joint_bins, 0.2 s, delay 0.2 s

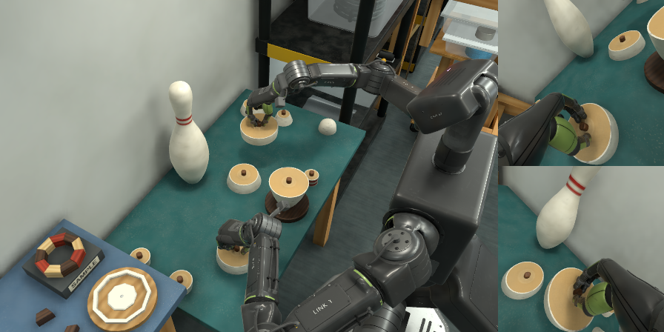R joints 71 43 -60 101 -126 81 -139, 561 -180 162, 0 -1 -100, 99 16 0, 7, tips 15 35 124, 24 57 125, 6 58 125, -10 43 56, -22 42 51. L joints 64 60 -81 126 40 -67 61, 440 189 47, 0 0 -100, -98 20 0, 26, tips 15 -26 124, 24 -67 125, 6 -67 125, -10 -40 66, -21 -39 60. Torso joints 279. Base. Camera 78 777 1128, 32 -59 -74, -88 -47 -1

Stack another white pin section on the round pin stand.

131 127 128 145 132 136 136 0 128 128 128 128 128 128 128 128 128 128 128 128 128 128 128 128 128 128 128 128 128 128 70 128 128 129 128 128 128 128 128 128 128 128 128 128 128 128 128 128 128 128
